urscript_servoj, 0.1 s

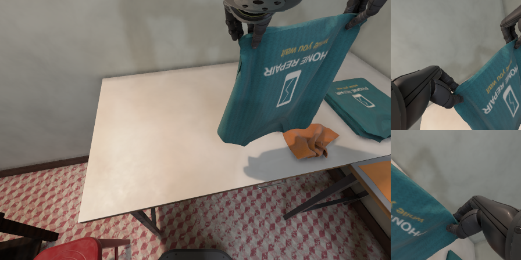R joints 146 69 -120 106 88 -58 23, 543 -322 1260, 31 -4 -95, 92 25 29, 2, tips 16 26 105, 18 42 106, 2 40 106, -11 38 102, -24 74 92. L joints 139 9 -103 106 79 -69 111, 466 -110 1260, 30 -26 -92, -95 -6 -29, 3, tips 11 -27 105, 17 -43 106, 7 -42 106, -11 -41 103, -23 -40 92. Torso joints 748. Base. Head 0 52. Camera 129 -2 1411, 62 0 -79, 0 -100 0
servoj([2.5395, 1.2045, -2.1016, 1.8516, 1.5364, -1.0073, 0.4010]) # right
rq_move(249) # right
set_thumb([0.016, 0.026, 0.105]) # right
set_index([0.018, 0.042, 0.106]) # right
set_middle([0.002, 0.040, 0.106]) # right
set_ring([-0.011, 0.038, 0.102]) # right
set_little([-0.024, 0.074, 0.092]) # right
servoj([2.4338, 0.1531, -1.7901, 1.8449, 1.3732, -1.2061, 1.9381]) # left
rq_move(245) # left
set_thumb([0.011, -0.027, 0.105]) # left
set_index([0.017, -0.043, 0.106]) # left
set_middle([0.007, -0.042, 0.106]) # left
set_ring([-0.011, -0.041, 0.103]) # left
set_little([-0.023, -0.040, 0.092]) # left
set_torso([0.748])
set_base([0.000, 0.000, 0.0000])
set_head([0.0006, 0.9022])

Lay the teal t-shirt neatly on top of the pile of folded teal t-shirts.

servoj([2.5266, 1.2355, -2.0832, 1.7702, 1.6580, -0.9993, 0.1610]) # right
rq_move(255) # right
set_thumb([0.017, 0.059, 0.090]) # right
set_index([0.015, 0.023, 0.095]) # right
set_middle([0.005, 0.029, 0.100]) # right
set_little([-0.023, 0.074, 0.092]) # right
servoj([2.5115, 0.0319, -1.7865, 1.7985, 1.4558, -1.2289, 2.0802]) # left
rq_move(255) # left
set_thumb([0.017, -0.060, 0.089]) # left
set_index([0.016, -0.023, 0.096]) # left
set_middle([0.004, -0.032, 0.100]) # left
set_ring([-0.011, -0.039, 0.102]) # left
set_base([0.000, 0.000, 0.0002])
set_head([-0.0005, 0.9020])
